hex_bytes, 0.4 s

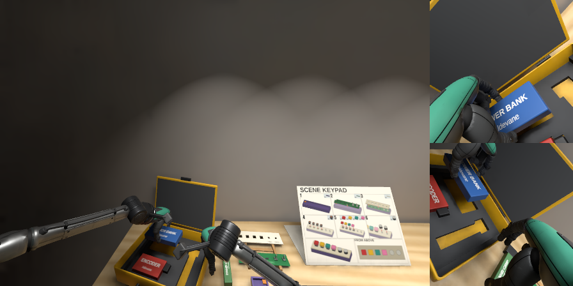R -13 497 351, 0 100 1, -26 -1 97, 65, tips 15 7 124, 23 87 126, 6 87 125, -10 40 66, -22 40 59. L -200 513 458, 0 100 0, -26 0 -97, 35, tips 15 -12 125, 15 -80 125, 6 -45 63, -10 -43 56, -22 -42 51. Base. Camera 1423, 0 28 96, 100 -1 0

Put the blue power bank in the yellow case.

80080080080080080051E8008008008008008008008008008008008008008008007D278DA03858852828CA57EE80B800800800800800800800800800800800800800800800800
